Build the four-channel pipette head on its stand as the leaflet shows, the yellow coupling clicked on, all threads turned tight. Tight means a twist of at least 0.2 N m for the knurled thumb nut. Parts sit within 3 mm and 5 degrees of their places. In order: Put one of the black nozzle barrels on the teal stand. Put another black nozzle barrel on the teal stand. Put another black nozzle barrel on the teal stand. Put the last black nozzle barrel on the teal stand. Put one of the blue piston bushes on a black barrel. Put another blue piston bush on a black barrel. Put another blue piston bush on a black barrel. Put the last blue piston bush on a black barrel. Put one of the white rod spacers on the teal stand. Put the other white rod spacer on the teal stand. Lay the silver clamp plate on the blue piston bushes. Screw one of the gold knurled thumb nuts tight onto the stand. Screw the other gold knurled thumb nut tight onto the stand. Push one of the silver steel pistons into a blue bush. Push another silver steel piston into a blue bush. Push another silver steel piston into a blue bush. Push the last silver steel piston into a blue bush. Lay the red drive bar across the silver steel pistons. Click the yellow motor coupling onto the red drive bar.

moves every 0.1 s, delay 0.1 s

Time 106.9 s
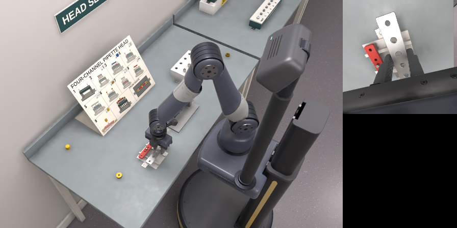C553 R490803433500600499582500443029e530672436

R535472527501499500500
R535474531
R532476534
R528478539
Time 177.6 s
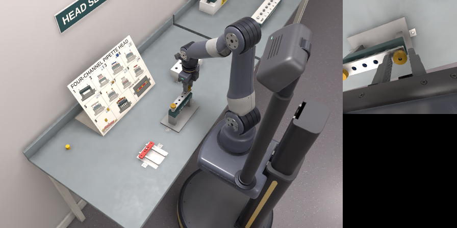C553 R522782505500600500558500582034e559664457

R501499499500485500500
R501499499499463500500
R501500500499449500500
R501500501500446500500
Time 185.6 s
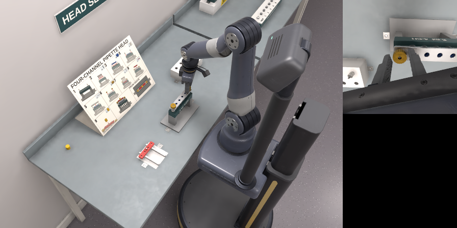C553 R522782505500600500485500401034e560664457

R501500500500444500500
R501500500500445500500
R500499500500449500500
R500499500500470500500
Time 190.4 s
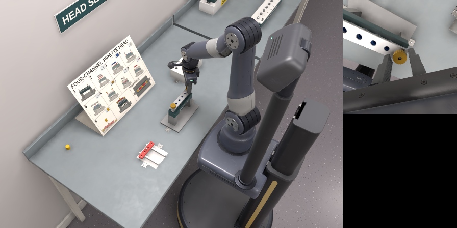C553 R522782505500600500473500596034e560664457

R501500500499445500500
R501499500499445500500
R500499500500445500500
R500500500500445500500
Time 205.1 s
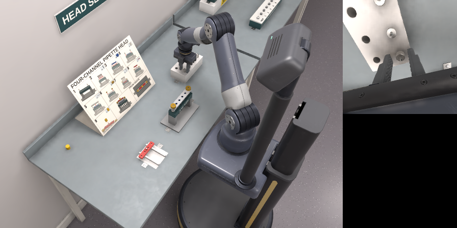C553 R519800553500600500583500444032e547685495

hold
R501499500500500500468
hold
hold
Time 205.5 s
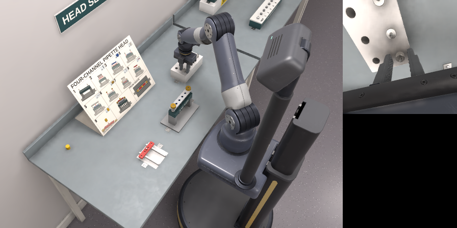C553 R520800553500600500583500444026e547685495

R500500499
hold
hold
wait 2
R500490499
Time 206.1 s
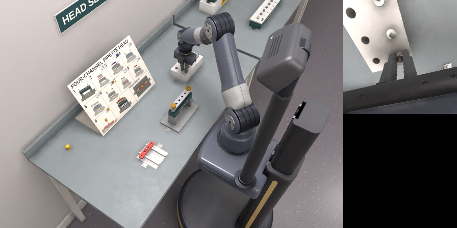C553 R520800553501600500583500444014e547685495

R500478499
R500465499
R500459497
R498460486
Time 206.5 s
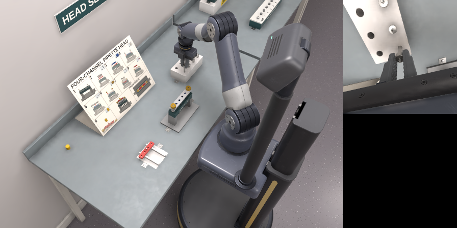C553 R519789552500600500583500444014e549681492

R496467472
R495474462
R494479457
R493482455
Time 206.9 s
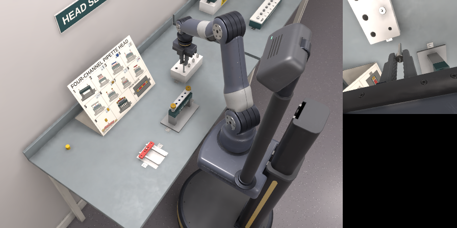C553 R517776540500600501583500444014e552672479

R493484453
R493485453
R493486453
R493487453
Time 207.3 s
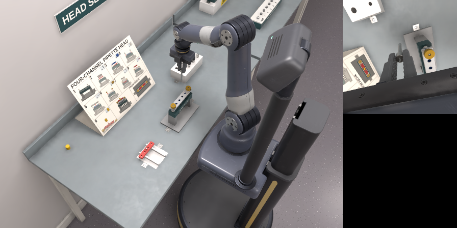C553 R514769519501600501583500444014e556666463

R493487453
R492489453
R492490453
R493493456
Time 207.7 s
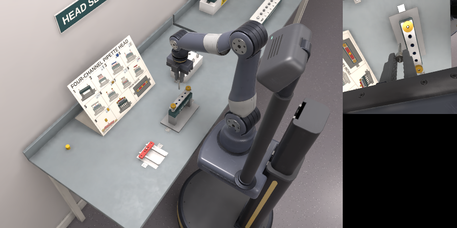C553 R510764499501600501583500444014e563662450

R494496463499500501500
R495501473
R497505483
R499504491
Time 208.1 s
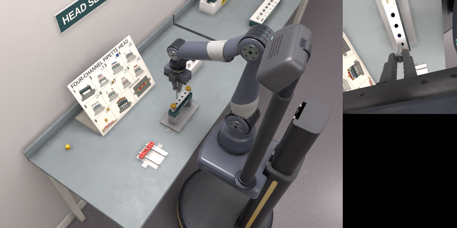C553 R508763484500600500583500444014e568661443

hold
hold
hold
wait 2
R500500502
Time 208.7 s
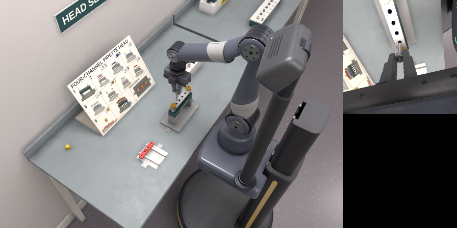C553 R508764483500600500583500444014e569661443

hold
hold
hold
R500504499
R500508498
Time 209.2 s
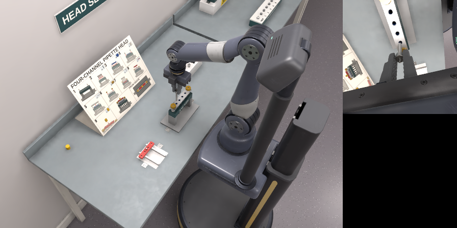C553 R508764483500600500583500444014e568661443

R500509499
R500510500
R500511500
R501511500
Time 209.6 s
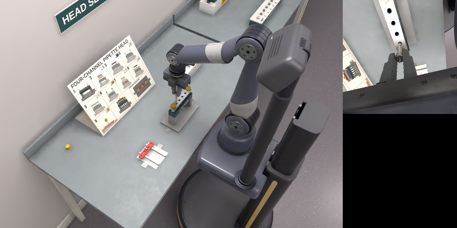C553 R507768482500600500583500444014e566661445

R501512500
R501515501
R501520501
R500523501
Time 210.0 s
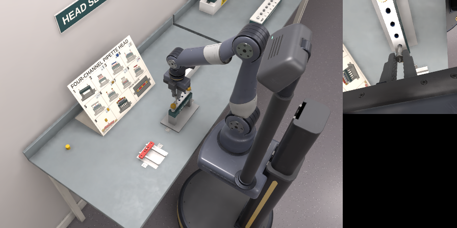C553 R507773482500600500583500444014e564662446

R500523501
R501523500
R501520500
R500516501
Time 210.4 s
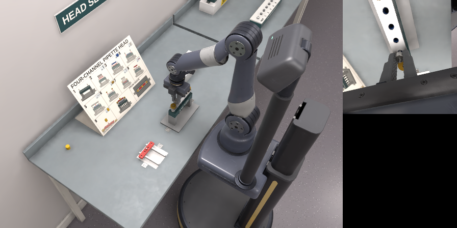C553 R508781482500600500583500444014e558663450

R500512501
R500511500
R500512500
hold
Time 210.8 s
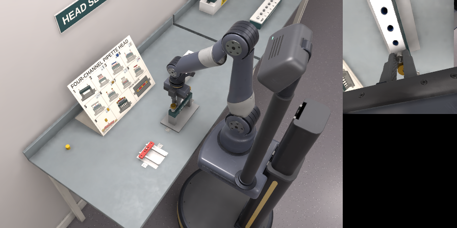C553 R508784483500600500583500443015e556663451

hold
R500504500
R501499500500500500514
R501498500
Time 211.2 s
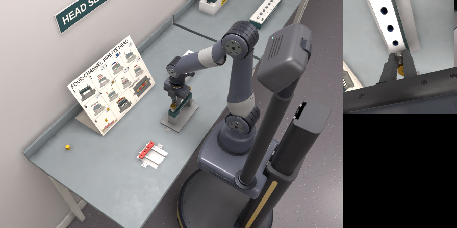C553 R508784482500600500583500444014e556663451

hold
hold
R500497501
R500489501
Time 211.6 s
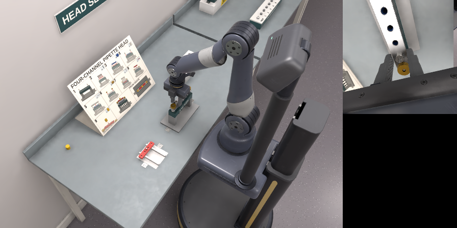C553 R508783482500600500583500444028e557663451

R501479501
R502470506
R504468514500500500504
R508481530
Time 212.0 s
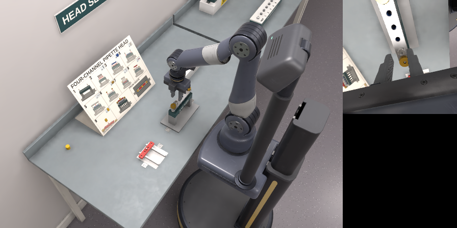C553 R508773484500600500583500444028e562662448

R511496544
R512505550
R512507551
R512509552
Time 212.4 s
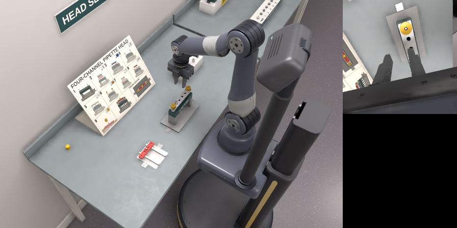C553 R512771503500600499583500444032e561663452

R512510551
R512511550
R513511550
R512512550
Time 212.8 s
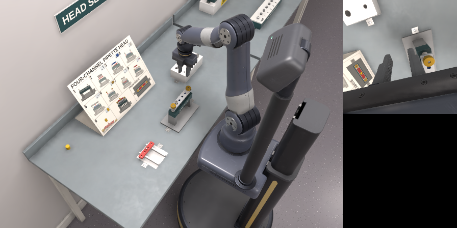C553 R518775525500600499583500444032e556666466

R512513550
R512514549
R512515547
R510516543
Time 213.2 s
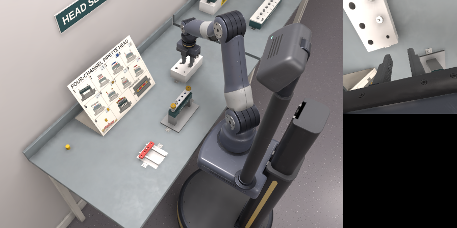C553 R523781547500600499583500444032e553674482

R509516537
R506514526
R504512516
R502507507
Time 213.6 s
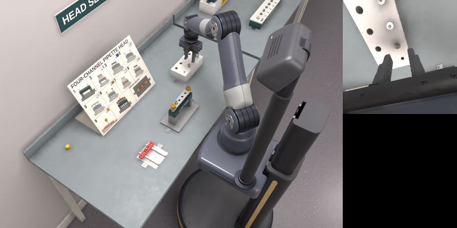C553 R526788561500600499583500444032e552682494

hold
hold
hold
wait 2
R500499498
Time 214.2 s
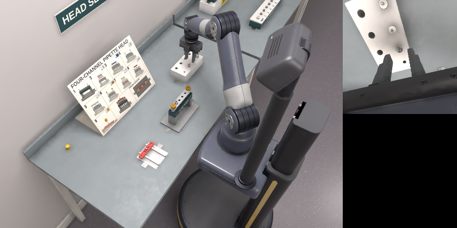C553 R526789562500600500583500444032e552684496

hold
hold
hold
R500509500
R499518500
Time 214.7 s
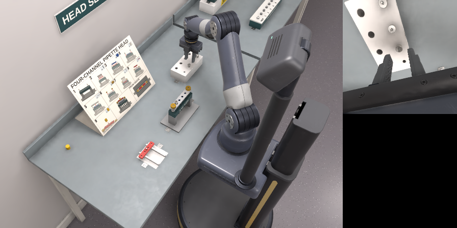C553 R526789562500600500583500444032e552683496

R499521500
R499518500
R500514499
R500509499
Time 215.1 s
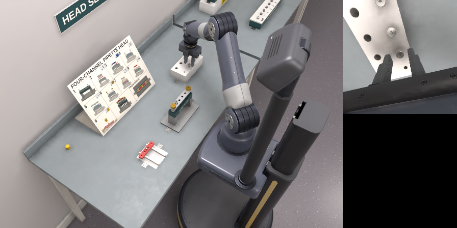C553 R526797562500600500583500444032e550687499

R501505499
hold
hold
R500499500500500500468
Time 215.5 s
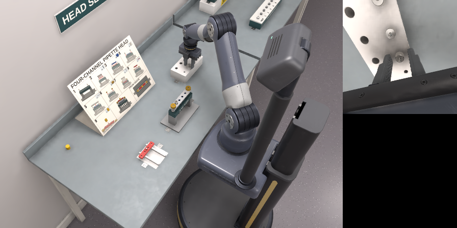C553 R526800562500600500583500444032e550688500

hold
hold
hold
hold
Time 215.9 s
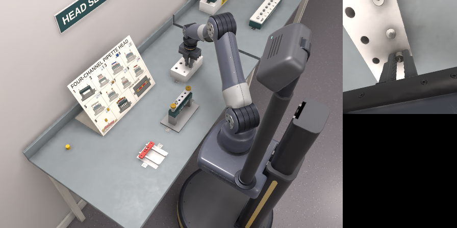C553 R526800562500600500583500444015e550688501

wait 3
R501488499
R501476499
R501464498
R500458495
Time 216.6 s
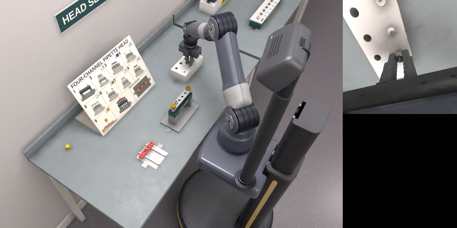C553 R526795562500600500583500444014e551686498

R497461481
R494466466
R492472457
R491477454
